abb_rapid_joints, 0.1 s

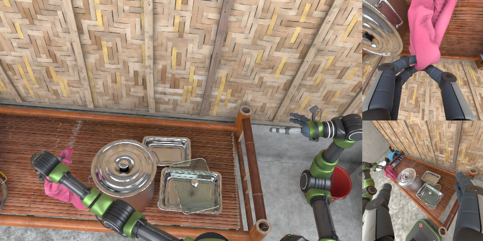R joints 5 72 106 96 -103 122, 566 -51 822, 51 68 -52, 66 -70 -27, 126, tips 0 -75 146, 12 74 147, -12 74 147. L joints 62 71 41 9 -65 -146, 530 892 464, 52 -9 -85, 10 99 -5, 0, tips 0 1 145, 12 -14 144, -12 -10 148. Torso joints 394. Camera -176 384 1783, 60 -3 -80, 4 -100 7
T_ROB_R: MoveAbsJ [4.8,72.4,106.2,96.3,-103.1,121.8], vmax, fine, tool0;
T_ROB_R: g_MoveTo 126.1;
T_ROB_R: Set_thumb [0.0,-74.8,145.6];
T_ROB_R: Set_index [11.5,73.6,146.7];
T_ROB_R: Set_middle [-11.5,73.6,146.7];
T_ROB_L: MoveAbsJ [62.4,70.8,40.9,9.4,-65.2,-146.0], vmax, fine, tool0;
T_ROB_L: g_MoveTo 0.0;
T_ROB_L: Set_thumb [0.0,0.8,144.8];
T_ROB_L: Set_index [11.5,-13.8,143.8];
T_ROB_L: Set_middle [-11.5,-10.4,148.5];
Set_torso [393.7];

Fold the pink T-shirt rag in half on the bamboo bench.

T_ROB_R: MoveAbsJ [4.8,72.0,106.6,96.3,-103.1,121.8], vmax, fine, tool0;
T_ROB_L: MoveAbsJ [62.4,70.5,41.1,9.4,-65.1,-146.0], vmax, fine, tool0;
T_ROB_L: Set_thumb [0.0,-26.2,125.9];
T_ROB_L: Set_index [11.5,0.1,138.2];
T_ROB_L: Set_middle [-11.5,17.5,133.5];
Set_torso [419.0];
